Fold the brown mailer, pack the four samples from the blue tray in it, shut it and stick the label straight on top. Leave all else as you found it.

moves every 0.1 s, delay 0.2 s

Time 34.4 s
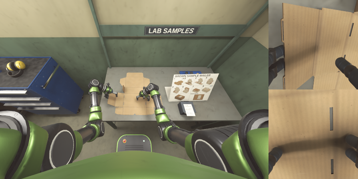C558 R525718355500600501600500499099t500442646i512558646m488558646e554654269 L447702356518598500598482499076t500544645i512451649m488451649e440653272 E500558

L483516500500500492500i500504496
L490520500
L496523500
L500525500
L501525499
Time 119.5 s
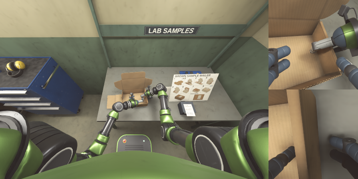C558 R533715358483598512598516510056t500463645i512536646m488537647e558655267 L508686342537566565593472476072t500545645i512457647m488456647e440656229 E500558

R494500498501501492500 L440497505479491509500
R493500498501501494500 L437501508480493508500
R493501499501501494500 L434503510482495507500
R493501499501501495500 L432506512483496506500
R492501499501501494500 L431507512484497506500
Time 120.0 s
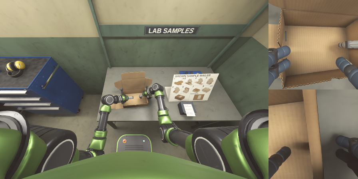C558 R531715358494599513600505508070t500456646i512543646m488543646e556655266 L486685343523584549597478494071t500545645i512457647m488456647e445657233 E500558

R492500498501500495500 L431509513483497506500
R492500498500500495500 L433513512483498506500
R492500498500501495500 L439523510483499504500
R492500499500501495500 L446535507483499502500
R493502498501501495500 L453546504483500500500
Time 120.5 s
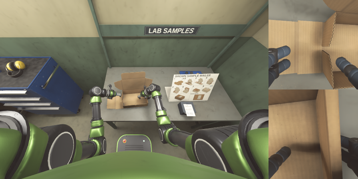C558 R529715358502599514600497507070t500456646i512543646m488543646e555655265 L459689348514595529599485503071t500545645i512457647m488457647e447657248 E500558

R494504498501500496500 L459551502484500500500
R497508498500500497500 L471550501486500500500
R499511499 L483544501489500500500
R500509499 L493529500
L498515500
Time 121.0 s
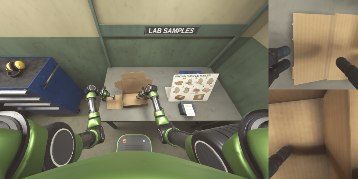C558 R526717357509599514599490506070t500456646i512543646m488543646e554655265 L439708349513599505599486507071t500545645i512457647m488457647e442656262 E500558

hold
hold
hold
L500500500
Rt500498501m500498501 L501501499500499496500
L502504496501498488500
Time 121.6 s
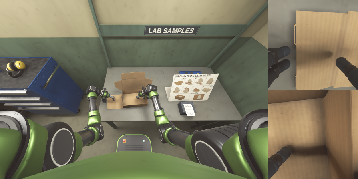C558 R526717358508599514599491507070t500457645i512543646m488544646e554655266 L438714350513599501599487507071t500545645i512457647m488457647e440655266 E500558

L507505496501498485500
L515504497501498487500
L520496500
Rm500497500 L520484501
L519470501500500500500
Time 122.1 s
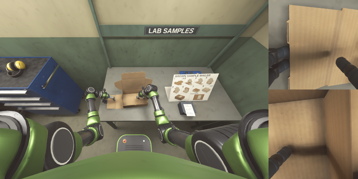C558 R526717358507599514599492507070t500457645i512543646m488544647e554655266 L440715349526597502596474509071t500545645i512457647m488457647e439655266 E500558

Rt500497500 L520458501500500503500
L526451502500500505500
L535449503500500507500i500501500
Rt500497501 L543453504499500508500t500492500i500500499
L550460504499500508500t500498500i500501500m500501500
